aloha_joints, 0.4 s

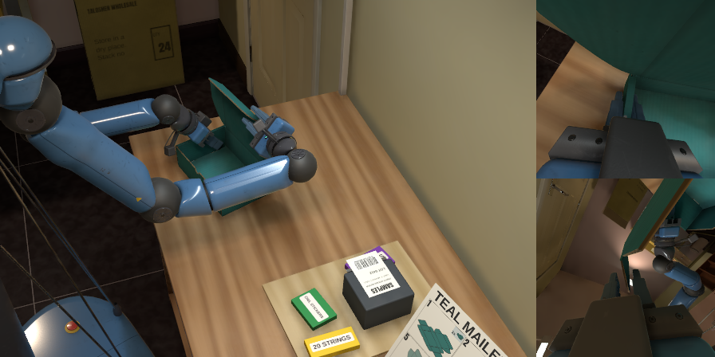R joints 18 26 71 88 -102 53, 595 -156 255, 12 99 -7, -72 4 -70, 26. L joints -23 10 84 -15 -60 24, 601 50 32, 60 -2 -80, -4 -100 -1, 13. Torso joints 711. Base. Camera -157 -1283 1331, 42 59 -69, 81 -59 -2
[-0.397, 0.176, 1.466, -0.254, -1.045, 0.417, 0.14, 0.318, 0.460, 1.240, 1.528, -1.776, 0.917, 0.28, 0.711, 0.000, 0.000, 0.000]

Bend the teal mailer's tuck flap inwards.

[-0.383, 0.219, 1.406, -0.280, -1.034, 0.447, 0.07, 0.289, 0.562, 1.077, 1.509, -1.779, 0.847, 0.28, 0.711, 0.000, 0.000, 0.000]
